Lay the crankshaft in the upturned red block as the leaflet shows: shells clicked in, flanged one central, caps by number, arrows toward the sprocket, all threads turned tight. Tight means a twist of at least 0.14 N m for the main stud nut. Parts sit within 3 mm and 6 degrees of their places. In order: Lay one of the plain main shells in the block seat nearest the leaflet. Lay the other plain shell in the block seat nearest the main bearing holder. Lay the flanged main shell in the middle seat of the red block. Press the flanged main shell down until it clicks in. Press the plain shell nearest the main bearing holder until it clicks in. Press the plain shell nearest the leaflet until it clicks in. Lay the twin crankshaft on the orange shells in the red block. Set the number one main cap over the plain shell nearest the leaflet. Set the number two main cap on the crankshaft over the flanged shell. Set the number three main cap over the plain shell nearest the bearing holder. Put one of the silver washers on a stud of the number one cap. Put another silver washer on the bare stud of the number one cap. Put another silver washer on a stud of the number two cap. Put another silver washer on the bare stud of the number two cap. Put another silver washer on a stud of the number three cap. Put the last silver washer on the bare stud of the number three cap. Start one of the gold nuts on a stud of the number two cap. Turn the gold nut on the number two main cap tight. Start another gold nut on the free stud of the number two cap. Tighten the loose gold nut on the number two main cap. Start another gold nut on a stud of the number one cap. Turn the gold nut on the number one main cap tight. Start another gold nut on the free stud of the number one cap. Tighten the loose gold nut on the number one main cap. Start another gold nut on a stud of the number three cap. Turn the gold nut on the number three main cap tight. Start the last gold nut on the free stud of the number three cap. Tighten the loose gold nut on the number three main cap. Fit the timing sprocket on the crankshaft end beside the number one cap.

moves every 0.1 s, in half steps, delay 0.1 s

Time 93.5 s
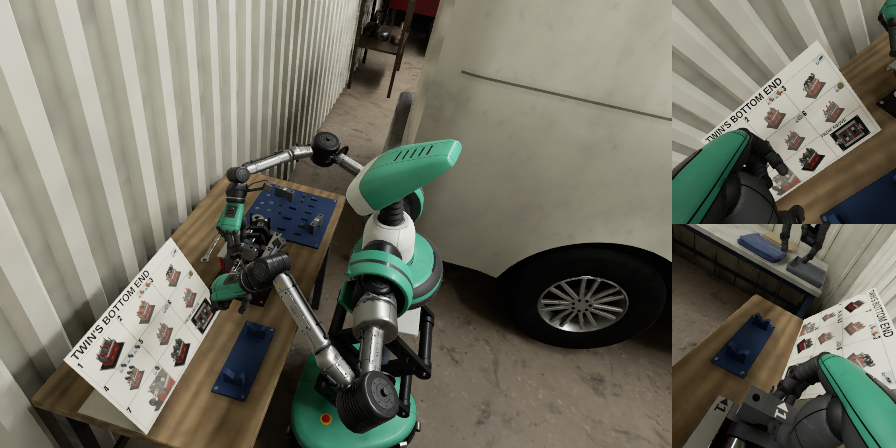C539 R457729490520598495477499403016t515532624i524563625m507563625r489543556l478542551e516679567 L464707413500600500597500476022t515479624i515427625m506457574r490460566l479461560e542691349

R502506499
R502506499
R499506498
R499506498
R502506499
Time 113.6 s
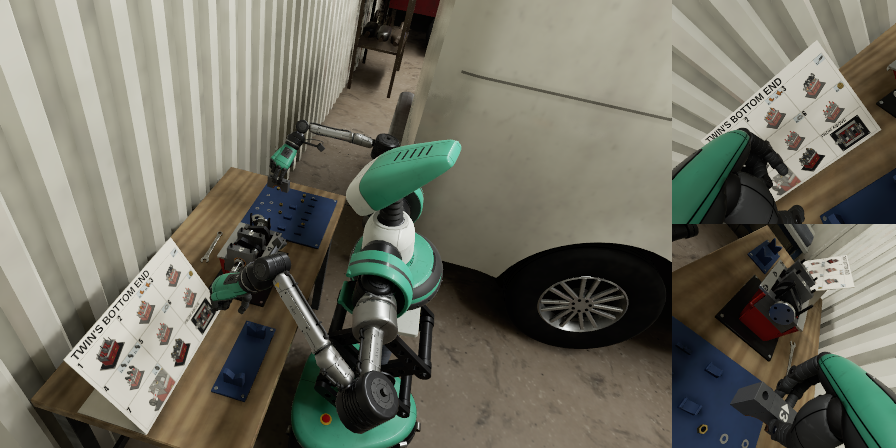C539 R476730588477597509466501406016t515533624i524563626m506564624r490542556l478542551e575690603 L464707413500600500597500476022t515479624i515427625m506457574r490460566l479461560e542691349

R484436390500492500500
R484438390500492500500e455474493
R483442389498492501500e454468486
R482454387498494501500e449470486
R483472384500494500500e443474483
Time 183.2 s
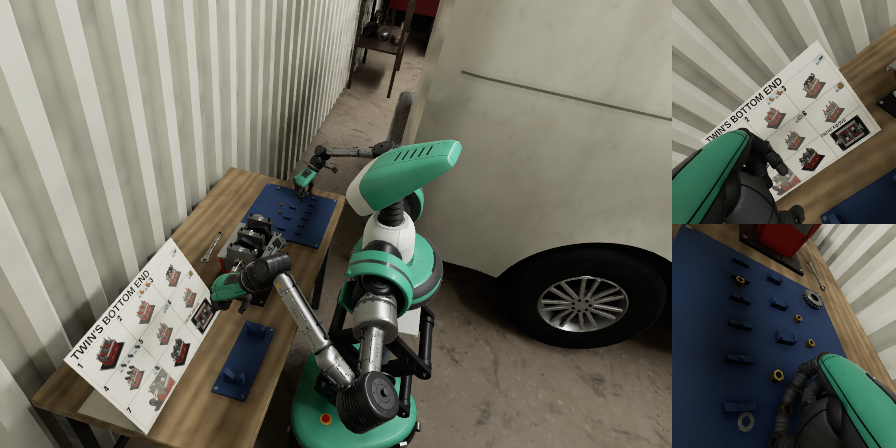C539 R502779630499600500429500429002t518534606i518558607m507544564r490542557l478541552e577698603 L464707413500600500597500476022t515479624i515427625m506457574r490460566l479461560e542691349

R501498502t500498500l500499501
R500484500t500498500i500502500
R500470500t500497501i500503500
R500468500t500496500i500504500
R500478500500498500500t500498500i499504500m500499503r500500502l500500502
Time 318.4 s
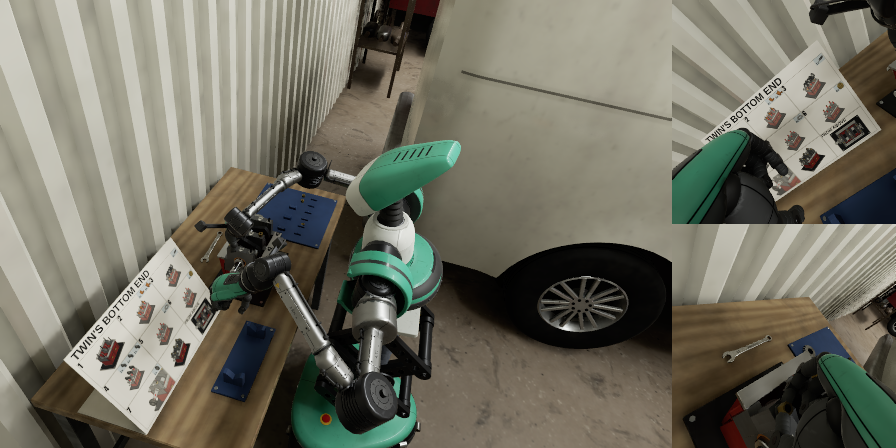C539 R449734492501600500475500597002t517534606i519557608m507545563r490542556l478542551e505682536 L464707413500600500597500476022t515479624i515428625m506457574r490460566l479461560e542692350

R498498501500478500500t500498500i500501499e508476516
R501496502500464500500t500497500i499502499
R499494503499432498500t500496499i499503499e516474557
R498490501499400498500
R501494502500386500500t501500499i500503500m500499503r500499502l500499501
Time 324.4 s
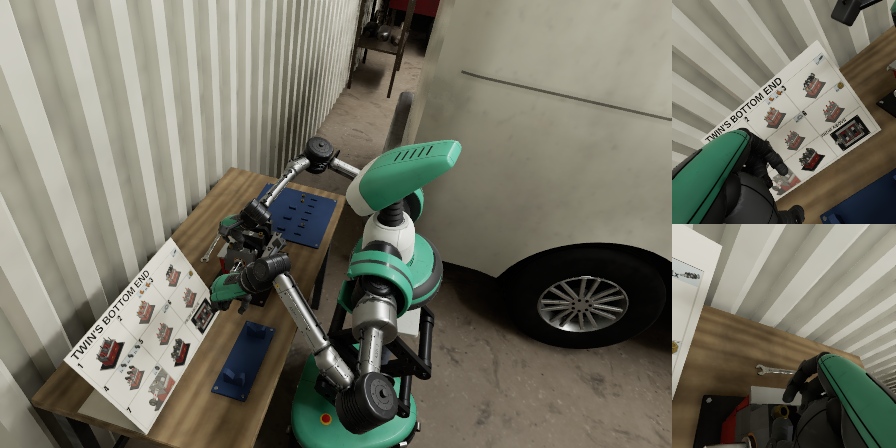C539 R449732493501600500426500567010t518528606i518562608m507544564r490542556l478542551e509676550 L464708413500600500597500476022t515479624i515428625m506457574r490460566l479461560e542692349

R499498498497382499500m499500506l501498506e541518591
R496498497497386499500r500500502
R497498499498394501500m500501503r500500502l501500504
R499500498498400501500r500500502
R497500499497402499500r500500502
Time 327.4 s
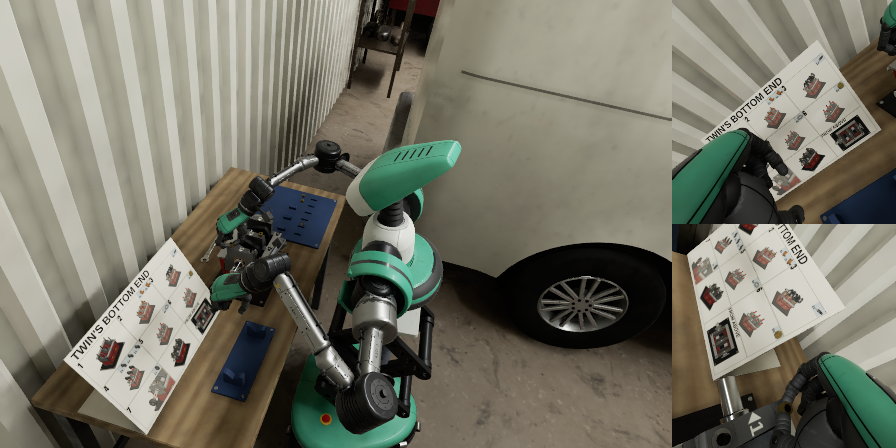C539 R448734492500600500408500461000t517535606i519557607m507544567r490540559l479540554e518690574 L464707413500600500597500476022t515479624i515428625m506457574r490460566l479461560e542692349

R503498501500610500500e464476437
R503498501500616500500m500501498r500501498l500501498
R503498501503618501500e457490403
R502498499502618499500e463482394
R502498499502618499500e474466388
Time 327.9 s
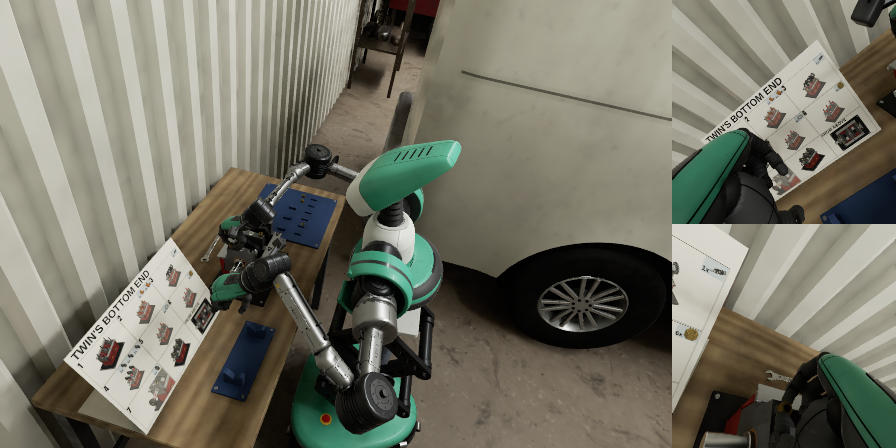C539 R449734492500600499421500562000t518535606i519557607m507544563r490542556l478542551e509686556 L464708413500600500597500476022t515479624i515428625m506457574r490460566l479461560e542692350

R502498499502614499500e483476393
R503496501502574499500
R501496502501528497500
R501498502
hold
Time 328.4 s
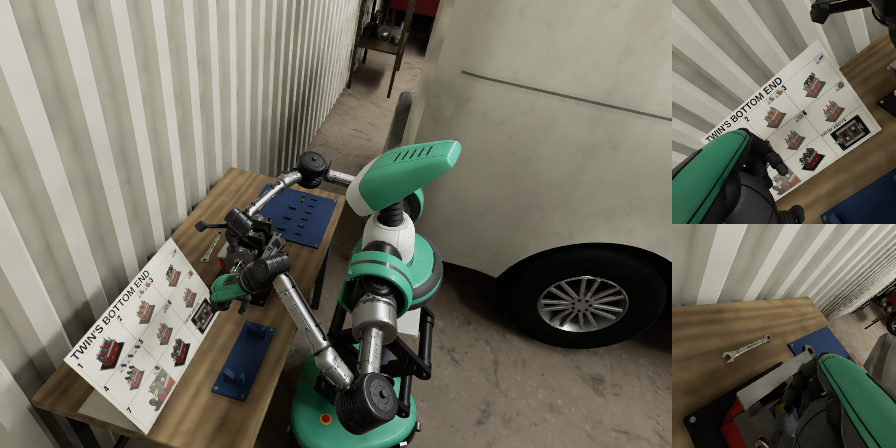C539 R449734492500600500476500597001t518535606i519556608m507545563r490542556l478542551e505682536 L464708412500600500597500476022t515479624i515428625m506457574r490460566l479461560e542692349

Rt501513493i502488493r499501500
Rt500505498i501495498r500501500
R499496503500496500500t500499500i499500500r500499500
R497496504499492498500i496501500r500499500
R499498503499488498500t501498499i498502499e502490510
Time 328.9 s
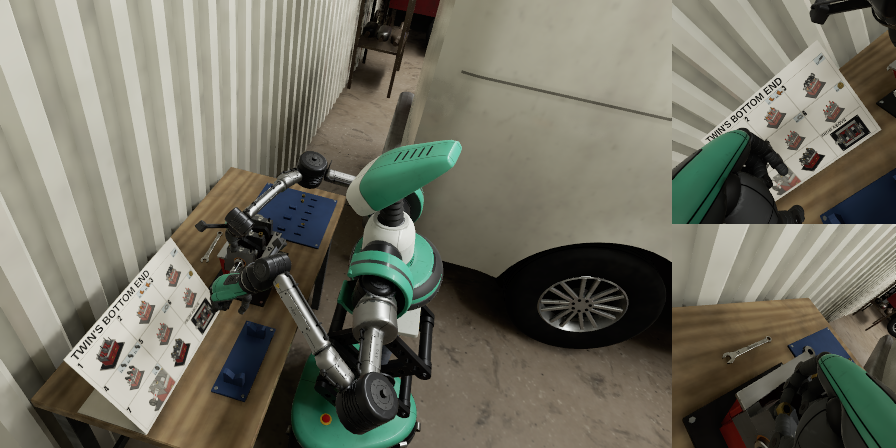C539 R449734492500600501474499597003t517533607i519557609m507545563r490542556l478542551e505682536 L464708412500600500597500476022t515479624i515428625m506457574r490460566l479461560e542692349

R501498502500482500500t501498500i499502499
R499498503500474500500t501497499i500504499
R499494503499442498500t501497500i500503500e512482549
R498492501499406498500t500498499
R500492500499386498500e533480597
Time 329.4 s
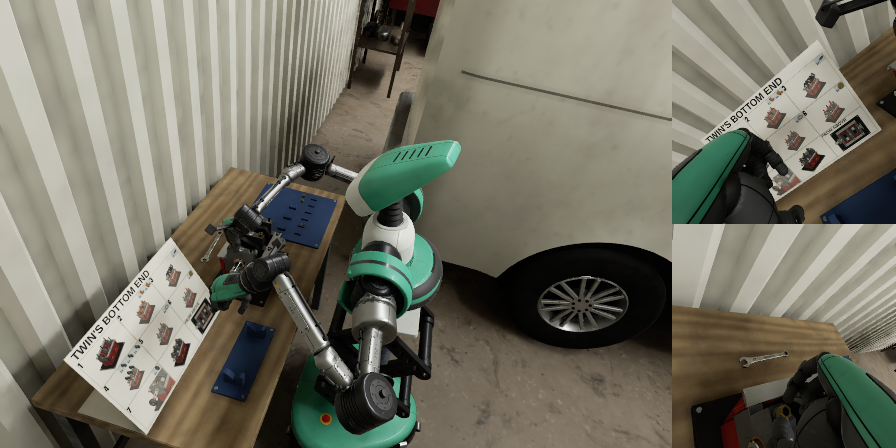C539 R449733493500600501442499581009t518529606i518561607m507545563r490542556l478542551e506679543 L464707412500600500597500476022t515479624i515428625m506457574r490460566l479461560e542692350

R500498500499382498500t499502500i499502500m500499505r500499502l501498502e537498602
R500498500497382499500m500500506r500499506l501497503
R497502499497382499500m500500506l500498505e541522587
R497496499498390501500m499500506
R502498499498398501500m499499505r500500502l500500502
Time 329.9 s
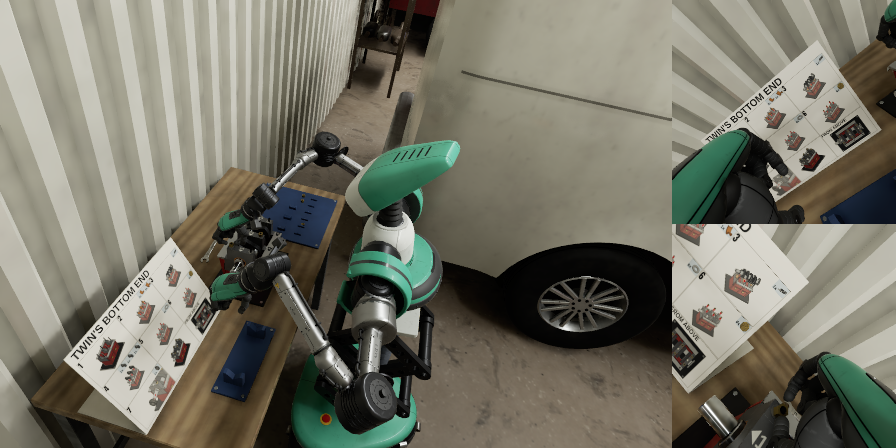C539 R448732493500600502401500485008t517531606i518564608m507544569r490540561l478539555e516679568 L463707413499600500597500476022t515479624i515428625m506457574r490460566l479461560e542692350

R501500497497402499500m500500502r500500502l501500502
R497500499497404499500m500500502r500500502
R495502498497404499500r500500502
R496502497497402499500r500500502l500500502e475558470
R500502496499400498500r500500502
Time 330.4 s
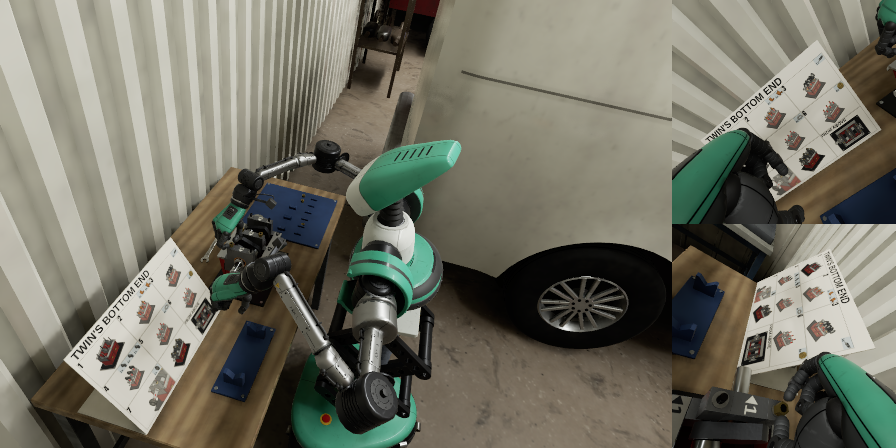C539 R448732492499600501452501412008t517531606i518564608m506543574r490540564l479539558e518690573 L464707413500600500597500476022t515479624i515428625m506457574r490460566l479461560e542692349

R501506497499394498500
R501508497499388498500
R503506496499418498500
R503502496500464500500
hold
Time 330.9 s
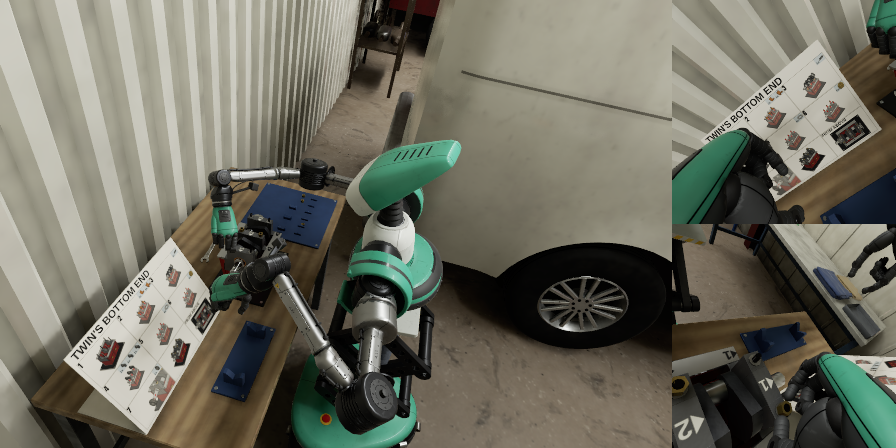C539 R448734492500600499532500405008t517531606i518564608m506543574r490540566l478539559e508697555 L464708412500600500597500476022t515479624i515428625m506457574r490460566l479461560e542692349

hold
R500500500500504500500t500501500i500499500
R499500498499506498500t500505500i500495500
R500500500499508498500
R500500500500512500500i500495500
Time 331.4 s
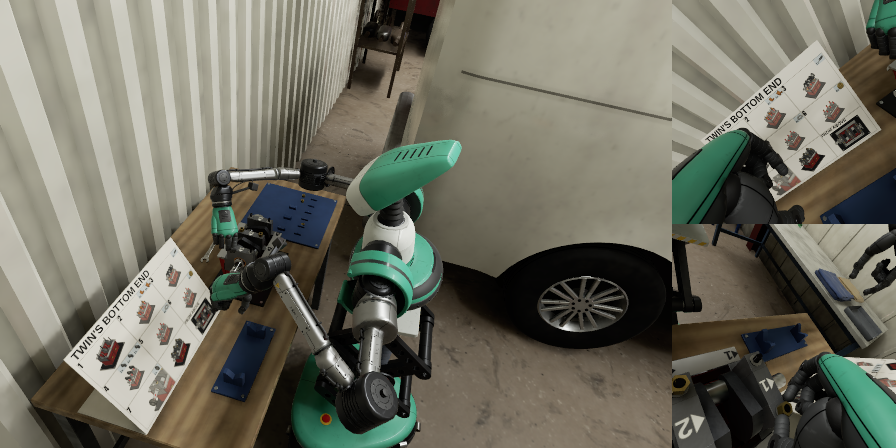C539 R448734491500600499533499406004t517533606i518562608m506543574r490540566l478539559e508698554 L464708413500600500597500476022t515479624i515428625m506457574r490460566l479461560e542692349

R502500499500518500500t501497500i501495500
R502500499500528500500t501500499i501497499
R499500503503562501500t502507495i502492495m500500498r500500498l500501498e526494561
R500500504503596501500t502515492i502488492m500500497r500500497l501500497
R503498505498604501500t502516491i503487491m500500497l501501497
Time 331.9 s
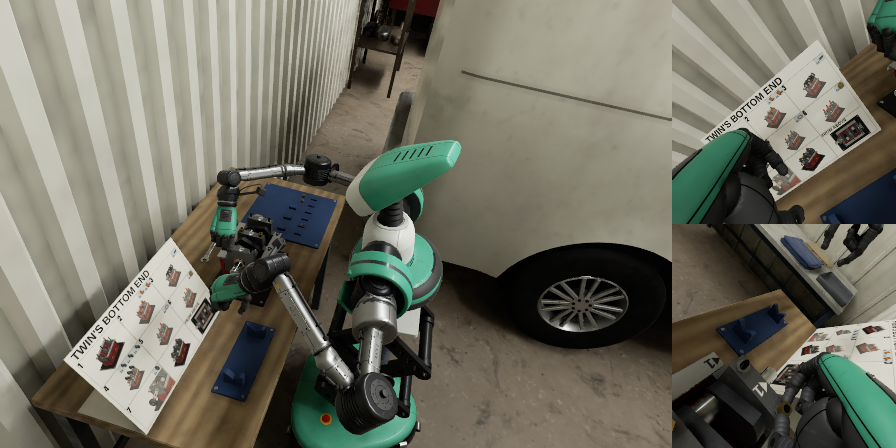C539 R448734492500600501495501400001t518534605i519557607m506543573r490541565l478539558e511698562 L464708412500600500597500476022t515479624i515428625m506457574r490460566l479461560e542692349

R502496504496598502500t502516492i503486492m500500497r500500497l501501498e536466554
R501496502499594503500m500500497r500500497l501501498
R503496501501594502500m500500497l500500498
R503496501498596501500m500500497r500500497l500500498e498474496
R503496501501600502500
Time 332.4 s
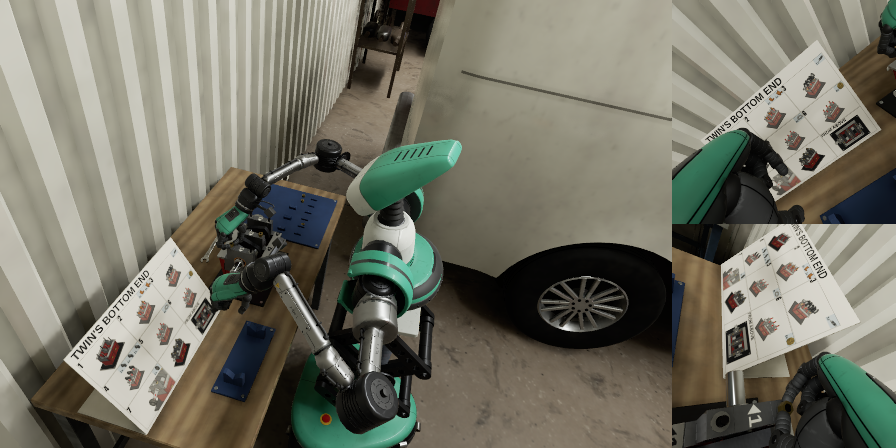C539 R448734492500600501417500444000t518536605i518558607m506543568r490540561l479540554e519689574 L464708413500600500597500476022t515479624i515428625m506457574r490460566l479461560e542692349

R503496501501604502500t502515492i503485491m500500497r500501497l500501498
R503496501501610502500e466470438
R503496501503616501500m500500497l500501498
R502496499503618501500m500501498r499501498
R502496499503618501500e459498395
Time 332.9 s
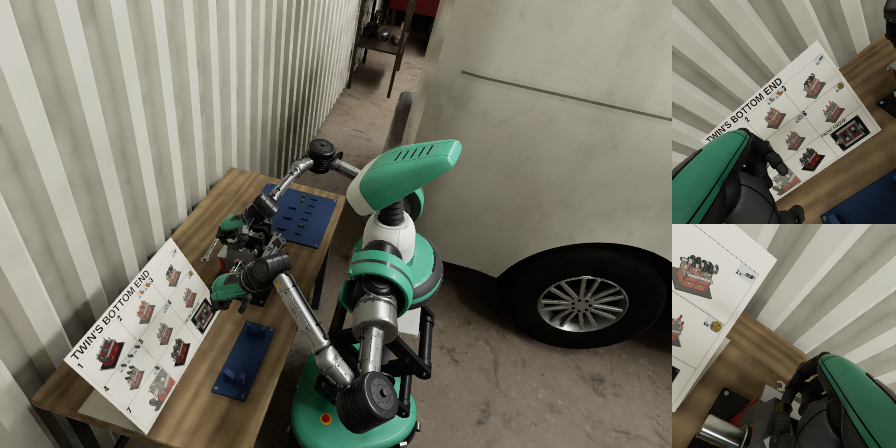C539 R449734492500600499409500541000t517536606i519557607m506543564r490541557l478541552e512683562 L464707413500600500597500476022t515479624i515428625m506457574r490460566l479461560e542692349

R503498501504618498500e471474388
R501496502504616498500e483470389
R501496502502580499500
R501496502502532499500
hold
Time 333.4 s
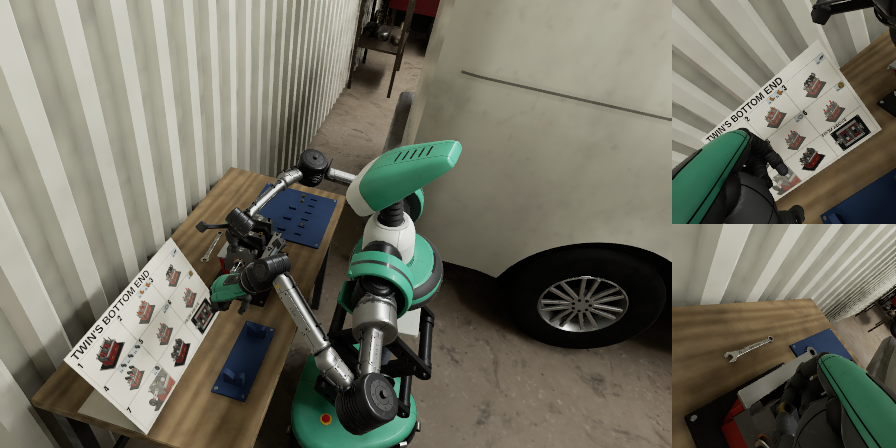C539 R450734492500600500475500597000t517535606i519557608m506544563r490542556l478542551e505680537 L464708412500600500597500476022t515479624i515428625m506457574r490460566l479461560e542692349

hold
Rt503513493i502488493r500501500
R499494503500496500500t501506497i501494497
R499494503499492498500t500499500i501500500r500499500
R499494503499484498500i501501500r500499500
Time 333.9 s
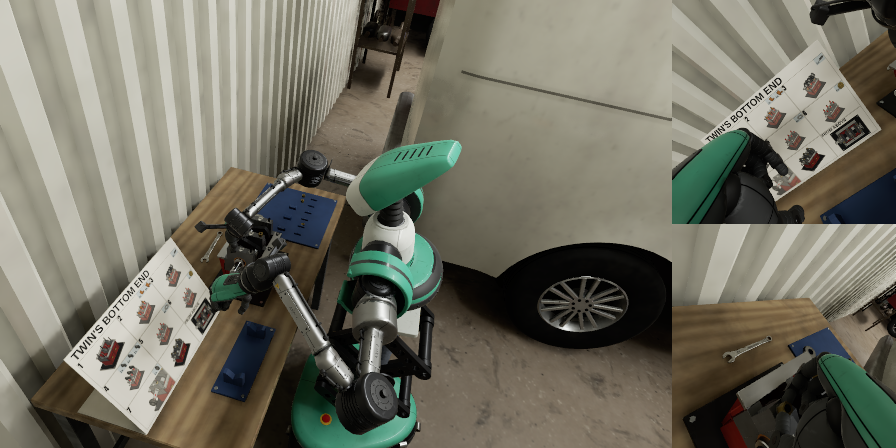C539 R449734492500600501475499597001t517535606i518557608m506544563r490542556l478542551e505680536 L464708412500600500597500476022t515479624i515428625m506457574r490460566l479461560e542692349

R499494503500466500500t500499499i500502499e510470526
R499494503500444500500t500498500i500502499e517458545
R500492504499416498500t500497499i500503499
R499492503499394498500t500497499
R499492503499384498500t499497499
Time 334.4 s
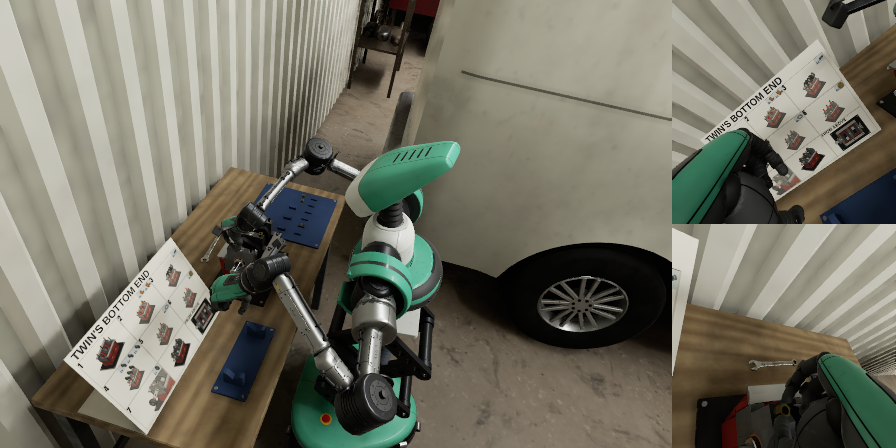C539 R449733492501600501429500570007t517531606i519561607m506544563r490541556l478542551e508674546 L464708412500600500597500476022t515479624i515428625m506457574r490460566l479461560e541693350

R498498501500382500500t499499500i499502500m500500502r500500501l500499501
R499500498498384501500t500501501m500499506r500499502l500499504e540520589
R499500498497386499500i499501501m500500506r500499506l500499503
R499498498497394499500m500500506r500499504l501499506
R500500500498404501500m500500505r500500503l501499504
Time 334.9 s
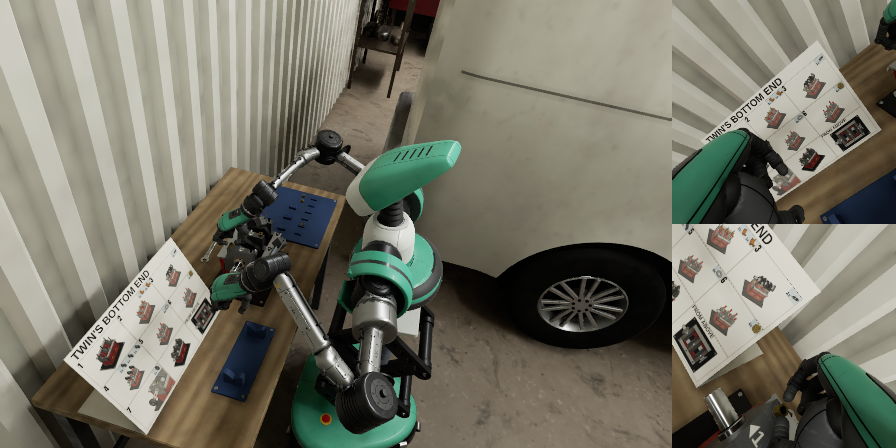C539 R448732492500600502402501481008t517530606i518563607m506544568r490540559l478540554e517678569 L464707413499600500597500476022t515479624i515428625m506457574r490460566l479461560e542692350

R497500499498408501500m500500504r500500502l501499504
R497500499497410499500m500500503r500500502l500500502
R498498496497410499500r500500502
R498500496497402499500r500500502l500500501e470564459
R501504497499394498500r500500502
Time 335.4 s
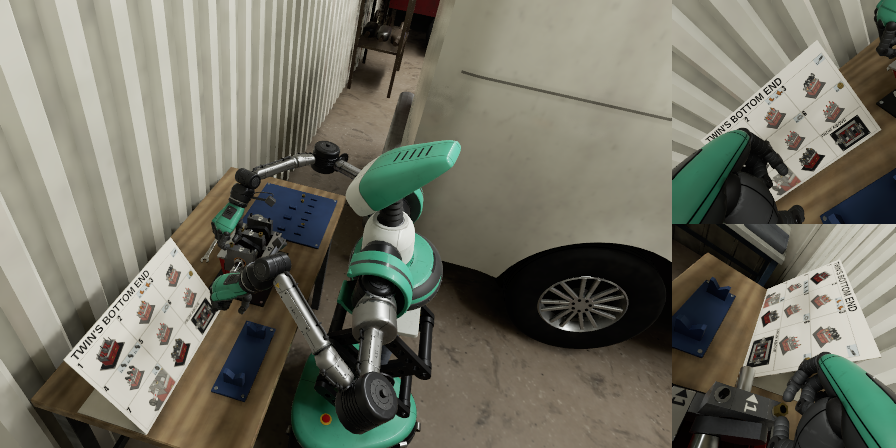C539 R448732492499600501460501408008t517530607i518563608m506544574r490540564l478539559e517690572 L464707413500600500597500476022t515479624i515428625m506457574r490460566l479461560e542692350

R501508497500388500500r500500502
R501508497500384500500e453498392
R503506496499412498500e465486406
R503500496500460500500
hold
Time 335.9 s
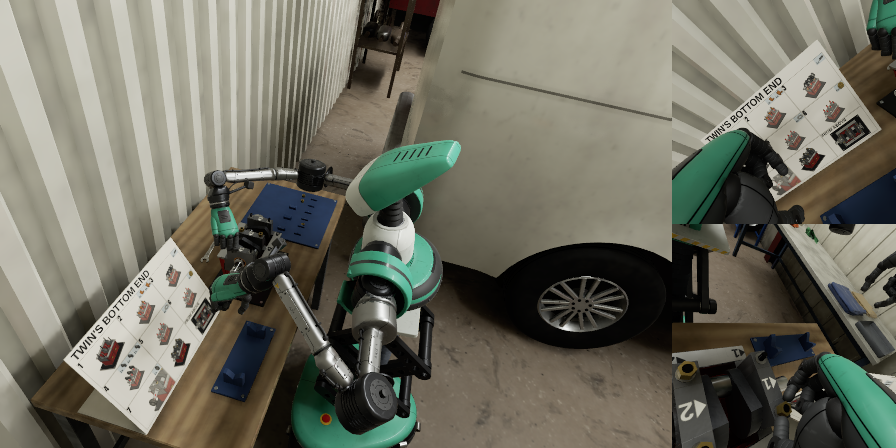C539 R448734491500600499545499411008t517530607i518563608m506544574r490540566l478539560e506696550 L464708412500600500597500476022t515479624i515428625m506457574r490460566l479461560e542692350

R502498504502500499500
hold
Rt501501500i500499500
Rt500505500i500495500
R499500498500502500500t500505500
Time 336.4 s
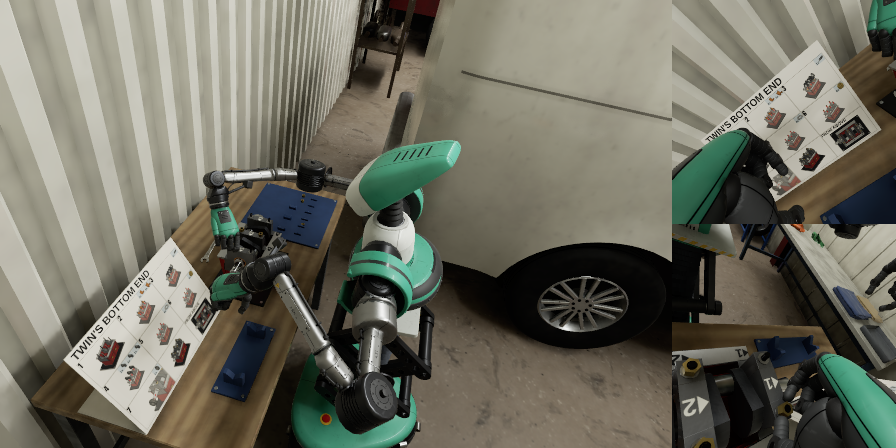C539 R448734491500600500549500413007t517531607i518563608m506544574r490540566l478539560e506696549 L464708413500600500597500476022t515479624i515428625m506457574r490460566l479461560e542692350

R499500498500506500500t500504500i500495500
R502500499500510500500t500498500
R500500500500526500500t501504496i501494496m500500499r500500499l501500499
R498500501500546500500t502511493i503489492m500500497r500500497l501500497
R499500503501574502500t502517491i503485490e530500577
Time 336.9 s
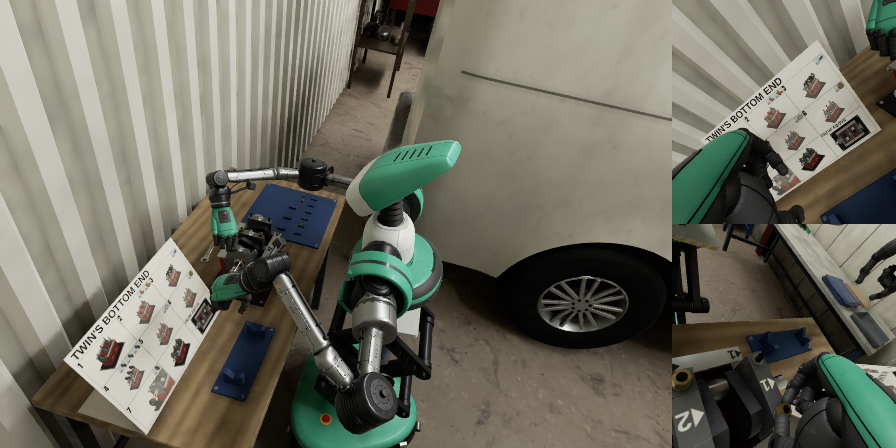C539 R448734491500600500535500406002t517533606i518558608m506544574r490540566l479539559e507696552 L464708413500600500597500476022t515479624i515428625m506457574r490460566l479461560e542692350

R500498504501600502500t502515492m500500497r500500497
R503498505498606501500t501516492i501485491m500500497r500500497l501500497
R504498503498600501500m500500497e538468562
R503498501500596500500t502516491i502484490m500500497r500500497
R503498501500594500500m500500497r500500497l500500498
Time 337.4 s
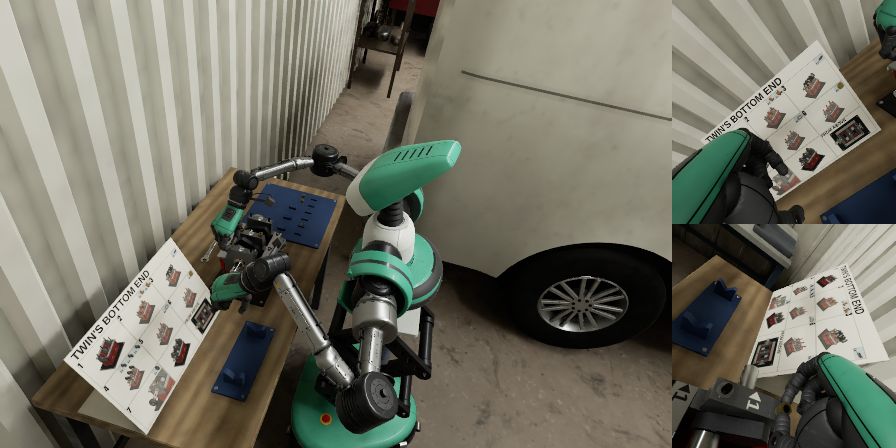C539 R448734492500600501448501414001t517534606i519558608m506544569r490540561l479539555e517693572 L464708413500600500597500476022t515479624i515428625m506457574r490460566l479461560e542692349

R503498501499594503500
R503498501501598502500t503517491i503484490m500500497r500501498l500501498
R503498501501602502500
R502498499501608502500
R503498501503614501500t504516491m500501498r499501499l500501499
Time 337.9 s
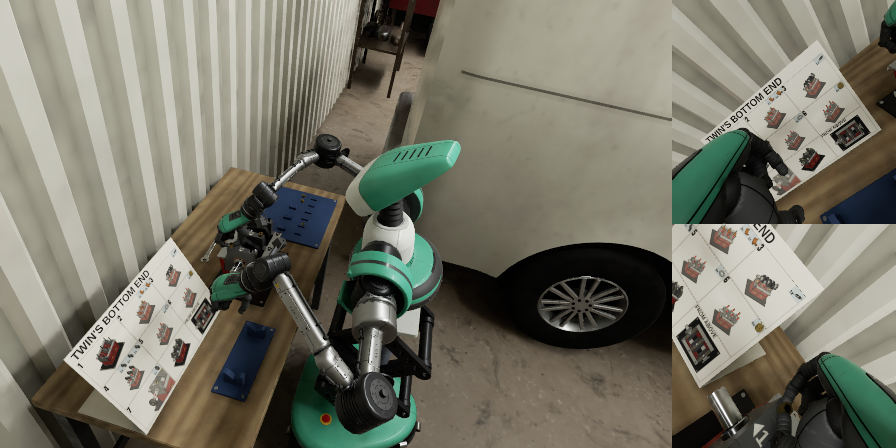C539 R448734492500600500402500480000t516535606i519557608m506544565r490540558l479540552e517683571 L464707413500600500597500476022t515479624i515428625m506457574r490460566l479461560e542692350

R503498501503618501500
R502498499504620500500e459490395
R502498499504620498500r500501499l500501499e467488387
R502498499504618498500e477492389
R502498499504596500500
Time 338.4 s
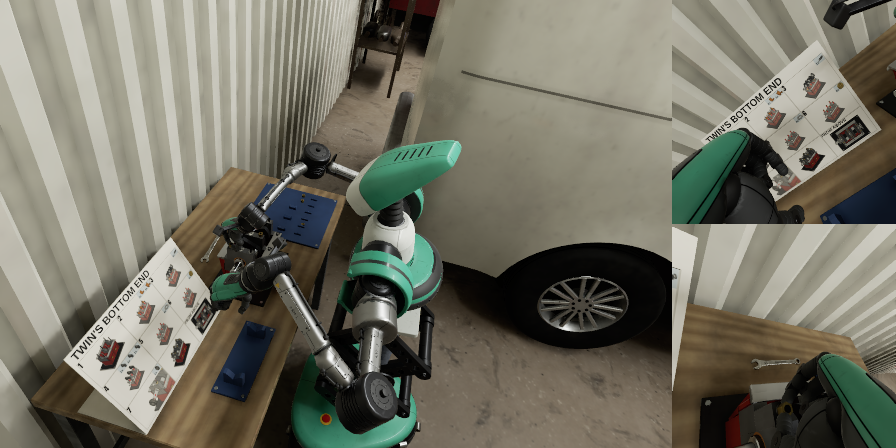C539 R449734492500600498446501584001t516535606i519557608m506545563r490542557l478542551e507680547 L464707413500600500597500476022t515479624i515428625m506457574r490460566l479461560e542692350

R503498501504552498500r500502499
hold
hold
hold
R501496502503498496500t503510495i502491495
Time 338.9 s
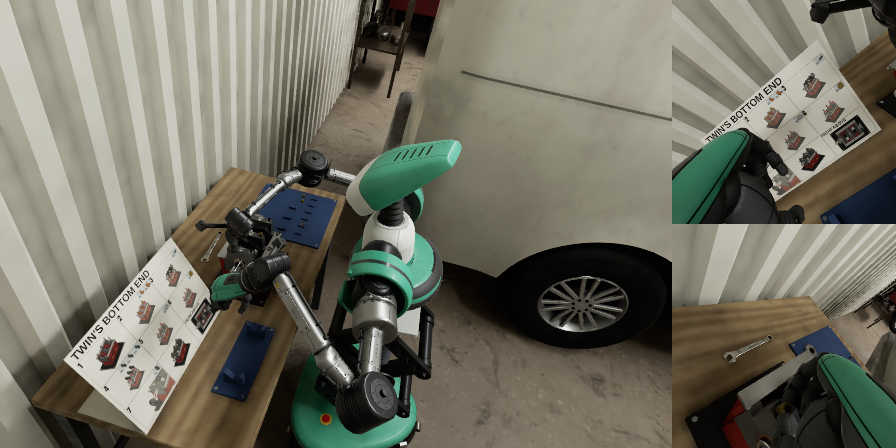C539 R449734492499600499476500597001t516535606i519557608m506545563r490543556l478542551e505681536 L464708413500600500597500476022t515479624i515428625m506457574r490460566l479461560e542692349

R501494502503496496500t500501500i500499500
R501494502503492496500t500499500i500501500
R501494502501486497500t500498500i499502500
R502492504501472497500t500498500i499503499e509470518
R500490504501454497500t500497501i499503500e515456531
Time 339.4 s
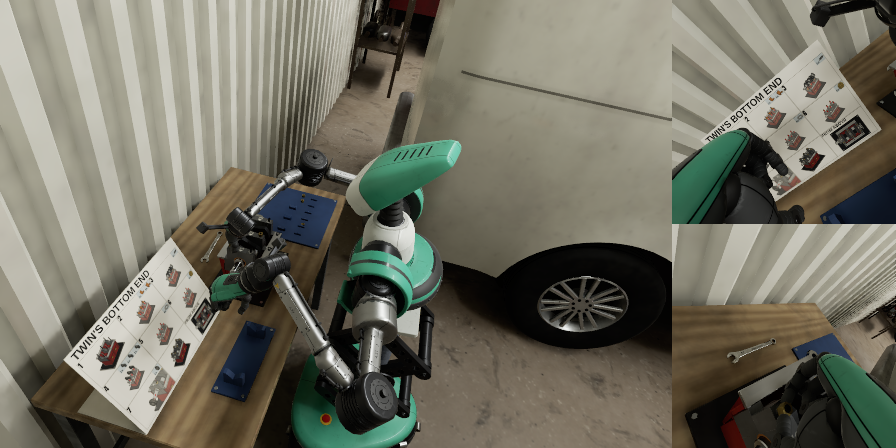C539 R449734492501600500467500594003t515533606i519557608m506545563r490543556l478542551e505680537 L464708412500600500597500476022t515479624i515428625m506457574r490460566l479461560e542692349

R498488505501424497500t500496500i499505500e519466559
R498484505500398500500t500498499i499506499e524488588
R498484505500386500500t500500499i499506499e533498604
R501494502501382497500t501501500m500499503r500499502l500499502e538508599 Le500500500
R499500498499380498500i500501500m500499506r500498506l500499503
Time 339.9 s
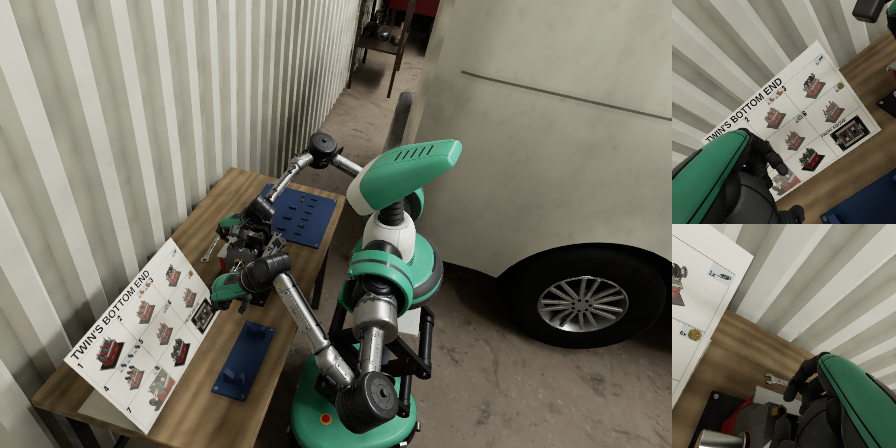C539 R449732493500600502408500538009t515530606i518564608m506545563r490543556l478542551e511674555 L464707413500600500597500476022t515479624i515428625m506457574r490460566l479461560e542692349

R498502496499382498500t502500500i500499500r500499504l501498506e539530583
R497498499498390501500m500500506r500498506l500499504
R499498498496400502500t501500500m500500506r500499505l500500503
R499500498497406499500l500500502
R499500498497408499500
